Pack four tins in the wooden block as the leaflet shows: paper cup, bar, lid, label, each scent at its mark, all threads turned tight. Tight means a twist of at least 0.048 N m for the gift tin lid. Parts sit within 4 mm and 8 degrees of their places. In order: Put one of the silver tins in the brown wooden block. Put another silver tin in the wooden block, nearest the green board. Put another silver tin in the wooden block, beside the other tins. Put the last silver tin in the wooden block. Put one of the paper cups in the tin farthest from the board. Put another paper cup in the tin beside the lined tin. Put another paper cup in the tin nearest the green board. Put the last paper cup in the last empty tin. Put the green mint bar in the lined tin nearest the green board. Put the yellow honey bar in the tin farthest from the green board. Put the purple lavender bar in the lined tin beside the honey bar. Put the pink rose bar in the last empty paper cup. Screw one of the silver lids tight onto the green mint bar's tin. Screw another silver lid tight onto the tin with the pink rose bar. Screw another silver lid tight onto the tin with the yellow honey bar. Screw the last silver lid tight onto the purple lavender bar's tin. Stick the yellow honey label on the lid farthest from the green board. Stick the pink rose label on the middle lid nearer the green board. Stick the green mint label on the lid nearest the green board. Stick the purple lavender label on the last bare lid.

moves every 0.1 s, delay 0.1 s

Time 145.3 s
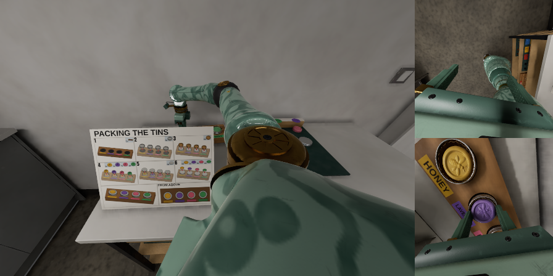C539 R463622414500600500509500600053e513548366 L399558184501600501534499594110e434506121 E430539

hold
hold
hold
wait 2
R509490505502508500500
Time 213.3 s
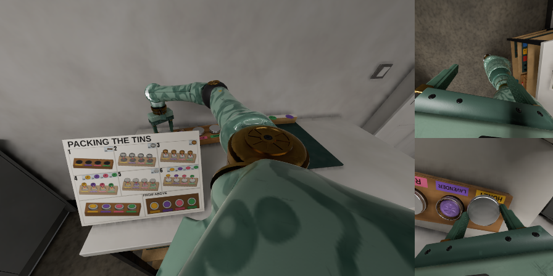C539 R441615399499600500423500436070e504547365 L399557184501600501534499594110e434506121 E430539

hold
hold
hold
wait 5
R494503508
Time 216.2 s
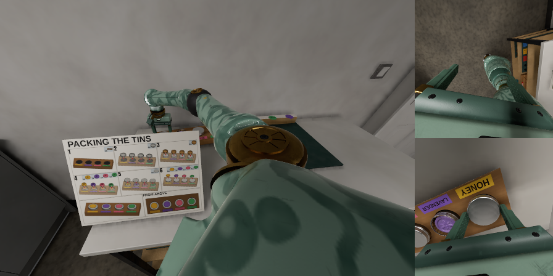C539 R436623406499600500400499502070e491552361 L399558184501600501534499594110e434506121 E430539

R502503500500557500500
R502503500499558500500
R501503500499558500500e497496499
R501503500499557500500
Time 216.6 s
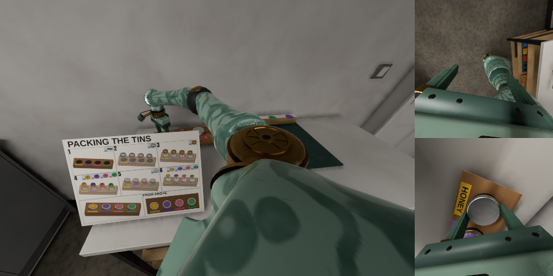C539 R437623405500600501441500581070e491550361 L399557184501600501534499594110e434506121 E430539

R501503500500557500500
R501503500500558500500
R501503500499558500500
R500503500499558500500e496496498
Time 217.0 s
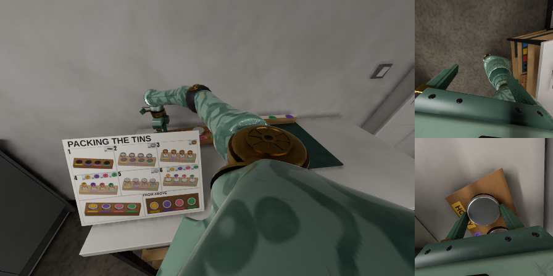C539 R437623405500600501508499600070e491549361 L399557184501600501534499594110e434506121 E430539

R500503499499558500500
R500503499500558500500
R500503499499558500500
R500503500499558501500
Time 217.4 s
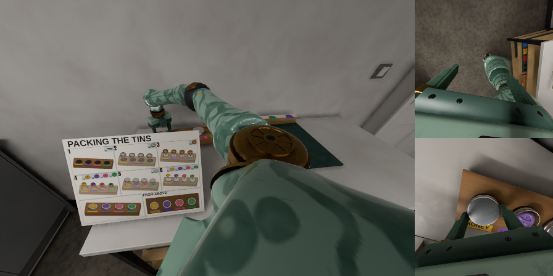C539 R437623405501600500579499562070e490547361 L399557184501600501534499594110e434506121 E430539

R500503500499557501500
R500504500499557501500
R500504500499558500500
R500504500499556500500
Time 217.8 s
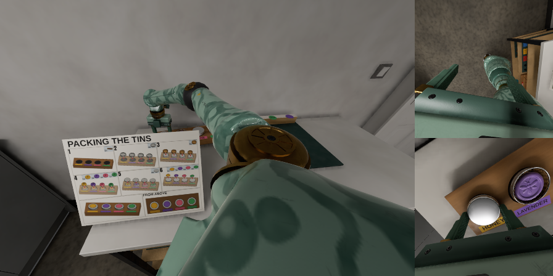C539 R436623405501600500599499485070e489547361 L399557184501600501534499594110e434506121 E430539

R500504500500544500500e501505500
R500504500500531501500e502505501
R500505500499524501500e501504500
R500505500499522500500
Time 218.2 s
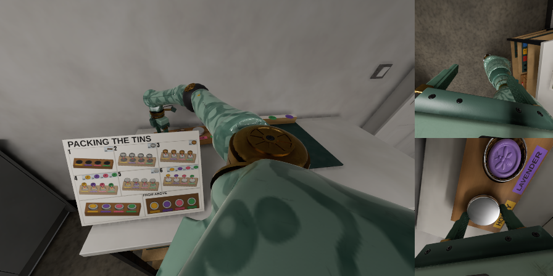C539 R436624405500600500568500426070e488548360 L399558184501600501534499594110e434506121 E430539

R500505500500517500500
R500500501500497500500 L500500501
hold
hold
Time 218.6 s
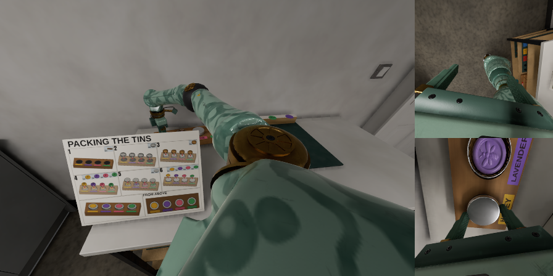C539 R436624405500600499557499418070e489548360 L399558184501600501534499594110e434506121 E430539

hold
hold
R500501500500501500511
hold
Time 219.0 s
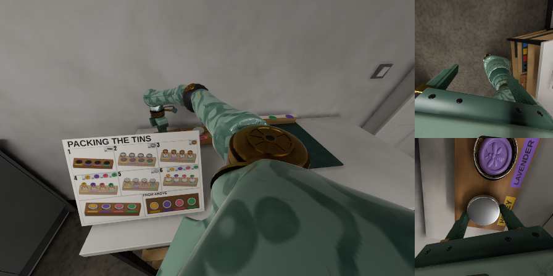C539 R436624405500600499561499421070e489548360 L399558184501600501534499594110e434506121 E430539

hold
R500499499
hold
hold
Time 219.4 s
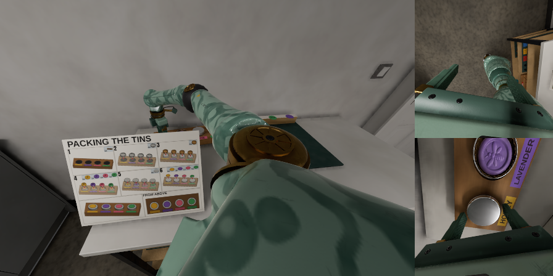C539 R436624405500600499560499420081e489548360 L399558184501600501534499594110e434506121 E430539

hold
R505484501
R513469502
R534468505500499500500
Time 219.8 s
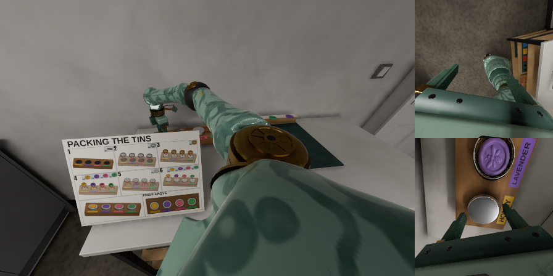C539 R437620405500600499560499420081e490547360 L399558184501600501534499594110e435506121 E430539

R554477507500499500503
R567487510
R569494510
R569499509
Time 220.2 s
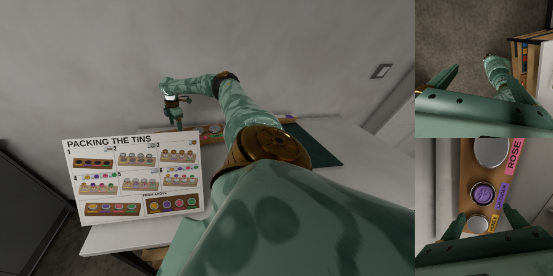C539 R458611408499600500561500421084e512541366 L399558184501600501534499594110e434506121 E430539

R569500509499499499500
R570500509
R571501508
R570501507e547516483
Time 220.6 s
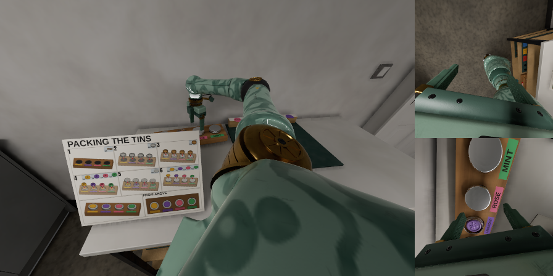C539 R487611412499600499561500421084e536545364 L399558184501600501534499594110e434506121 E430539

R570502505e544518481
R570503502500499499500e541518479
R570503500e538515477
R570504498e535515475
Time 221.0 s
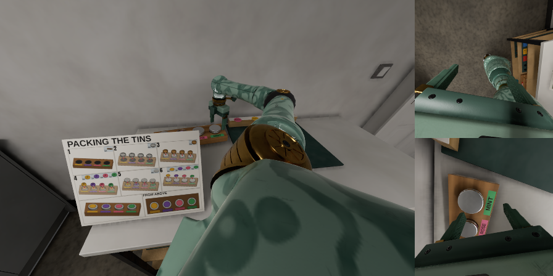C539 R515612414499600500562500422084e555552356 L399558184501600501534499594110e434506121 E430539

R570505496e532514474
R569505493500499500500e529512475
R568506490e527510474
R568507487e524510475
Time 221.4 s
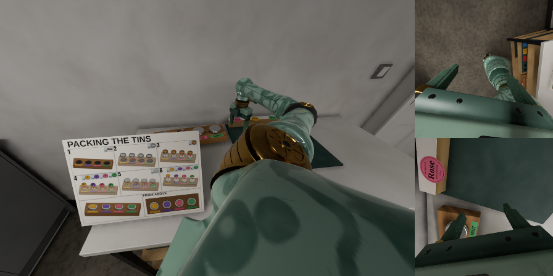C539 R543613412499600500563500422084e569558346 L399558184501600501534499594110e434506121 E430539

R567507486e521509475
R567507484500500499500e518509477
R566507483e515508479
R567507483500499499500e512506481
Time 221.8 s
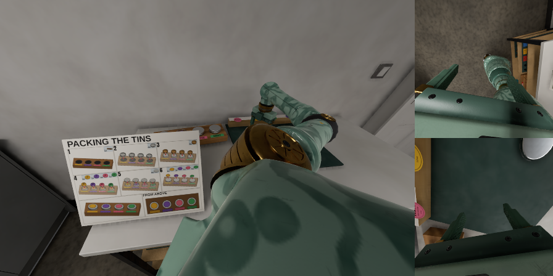C539 R571616406499600500563500422084e578562335 L399557184501600501534499594110e434506121 E430539

R566508483e508507485
R565508483
R563507484
R553506486
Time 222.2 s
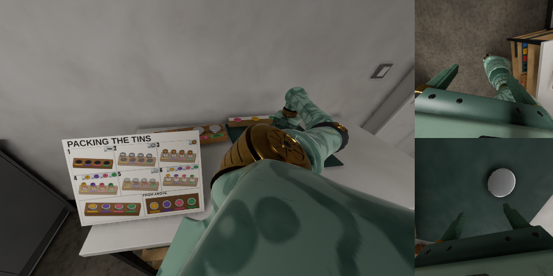C539 R602619398499600499564500423084e582564329 L399557184501600501534499594110e434506121 E430539

R540504490
R521502495
R507500499
hold
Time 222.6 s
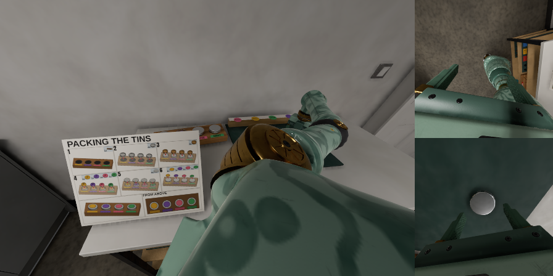C539 R613621395499600499564500423084e581562330 L399557184501600501534499594110e434506121 E430539

hold
hold
R500512501
R500524502
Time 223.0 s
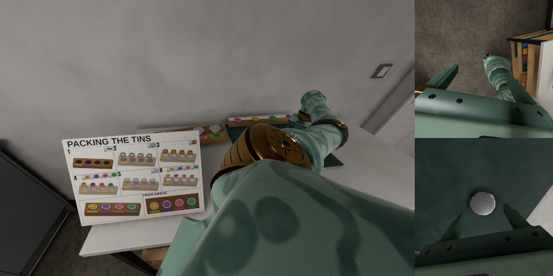C539 R613621395500600500564500423084e581562330 L399557184501600501534499594110e434506121 E430539

R499528502
R499523501
R500516500
R500509500
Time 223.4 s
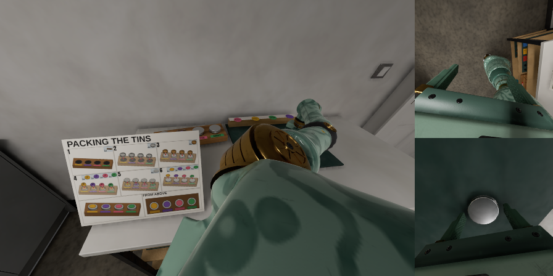C539 R613631395500600499564499423084e578566333 L399557184501600501534499594110e434506121 E430539

hold
hold
hold
R500500500500499500460
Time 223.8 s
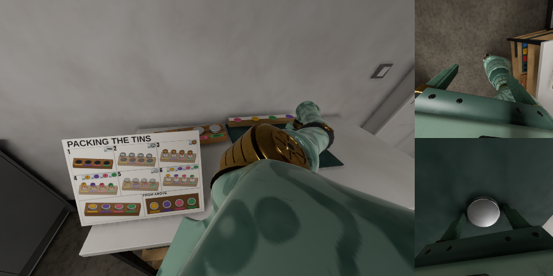C539 R613633396500600499564499423084e577567334 L399557184501600501534499594110e434506121 E430539

R500500500500499500460
R501500500500500500460
R500500500500501500490
R500500500500500500490
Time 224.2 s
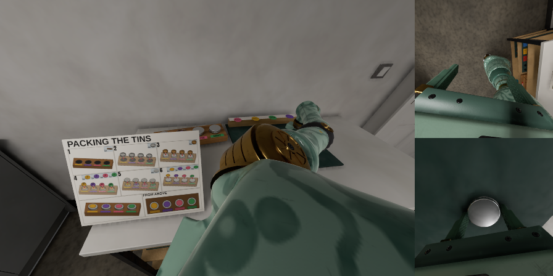C539 R613633396500600500564500423070e577567334 L399557184501600501534499594110e434506121 E430539

R500500500500500500490
hold
hold
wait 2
R500483500500498500500
